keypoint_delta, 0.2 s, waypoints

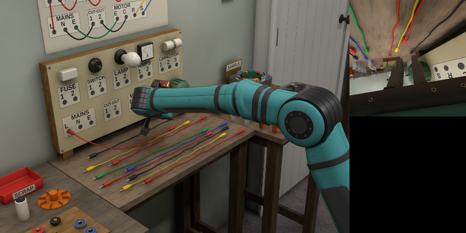R -51 646 1422, 26 60 76, -95 0 32, 17. Base. Camera 723, -1 41 91, 100 3 0

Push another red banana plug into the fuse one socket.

R488520551540500469548500487 B500500500
